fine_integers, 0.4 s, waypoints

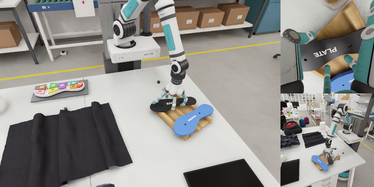R 469 192 49, -1 0 -100, 97 23 -1, 95, tips 0 -54 146, 112 -36 130, 32 45 146, -33 46 147, -110 -36 132. Base. Camera 1130 -211 765, -72 22 -66, 28 96 2
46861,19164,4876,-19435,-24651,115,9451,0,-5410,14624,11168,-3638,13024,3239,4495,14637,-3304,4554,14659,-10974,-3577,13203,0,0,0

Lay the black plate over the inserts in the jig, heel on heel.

46911,19159,4484,-19442,-24658,84,9480,0,-5134,14659,11365,-3715,12775,3085,4226,14635,-3014,4192,14683,-11318,-3681,12878,-10,-3,0
